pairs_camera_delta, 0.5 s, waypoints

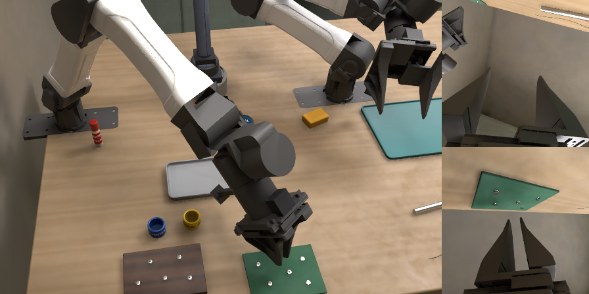R 92 171 742, 54 82 18, 66 -54 51, 16. L 328 -67 853, -9 83 -55, 99 10 -1, 75. Camera 1553, 0 -69 -72

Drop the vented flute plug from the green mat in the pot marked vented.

R: position x=+18 y=+24 z=+19 rotation rx=+1.4 ry=-1.9 rz=+0.6
